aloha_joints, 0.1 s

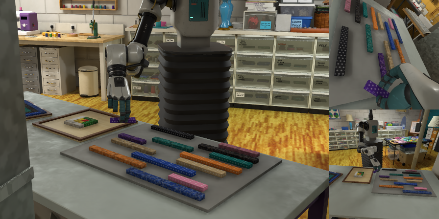R joints 23 21 90 22 -79 -7, 541 -358 901, -7 -4 -100, 99 10 -7, 18, tips 15 30 124, 23 63 126, 7 63 125, -10 43 57, -22 41 52. Torso joints 399. Base. Camera 1923 -396 1316, -95 13 -27, 13 99 0
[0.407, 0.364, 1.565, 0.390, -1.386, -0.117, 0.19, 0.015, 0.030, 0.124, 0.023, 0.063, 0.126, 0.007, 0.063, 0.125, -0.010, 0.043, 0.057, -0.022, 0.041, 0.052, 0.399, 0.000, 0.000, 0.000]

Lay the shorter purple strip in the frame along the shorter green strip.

[0.377, 0.501, 1.568, 0.626, -1.388, -0.269, 0.04, 0.015, 0.036, 0.123, 0.023, 0.060, 0.125, 0.006, 0.061, 0.125, -0.010, 0.043, 0.057, -0.021, 0.040, 0.053, 0.399, 0.000, 0.000, 0.000]
